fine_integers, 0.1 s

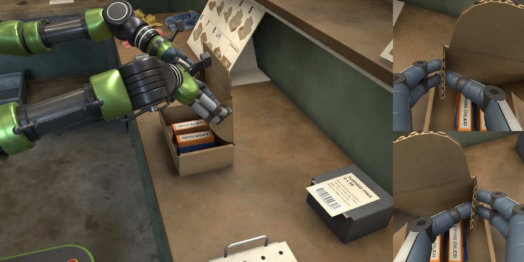R 640 -66 163, 76 16 -63, 4 -98 -19, 2, tips 0 12 134, 12 31 145, -12 30 145. L 634 76 162, 76 -10 -64, 2 -98 19, 1, tips 0 -12 135, 12 -29 146, -12 -30 145. Base. Camera 436 -661 554, 20 78 -60, 97 -25 0
63957,-6579,16312,-26766,627,-12339,207,0,1150,13410,1151,3124,14545,-1152,3010,14494,63444,7614,16188,27012,1484,12497,56,0,-1208,13479,1151,-2946,14579,-1152,-3003,14521,0,0,0

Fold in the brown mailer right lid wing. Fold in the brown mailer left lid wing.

63894,-6271,16425,-26714,575,-12335,0,0,2150,13010,1152,624,13945,-1152,1210,14094,63406,7350,16255,26942,1436,12497,0,0,-2308,12879,1151,-546,13879,-1152,-1190,14101,-15,7,1
